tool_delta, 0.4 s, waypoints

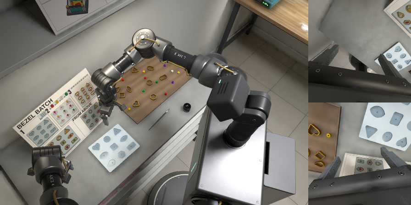R -173 1162 631, 0 100 0, -27 0 -96, 110. L -320 1077 262, 0 100 0, 27 0 96, 110. Base. Camera 1267, 4 86 52, 100 -4 0

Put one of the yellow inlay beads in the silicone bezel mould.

R552475474500500462448 L500500500 B500500500
